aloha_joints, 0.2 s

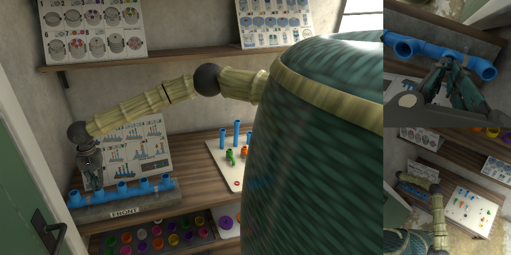R joints 90 -20 69 63 -81 -71 92, 657 433 131, 1 1 -100, 18 98 1, 11. Torso joints 773. Base. Camera -90 328 722, 81 -34 -48, -41 -91 -4
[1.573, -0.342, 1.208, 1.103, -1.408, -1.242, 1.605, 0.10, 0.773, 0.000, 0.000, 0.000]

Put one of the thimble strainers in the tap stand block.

[1.572, -0.342, 1.207, 1.102, -1.409, -1.241, 1.605, 0.26, 0.772, 0.000, 0.000, 0.000]
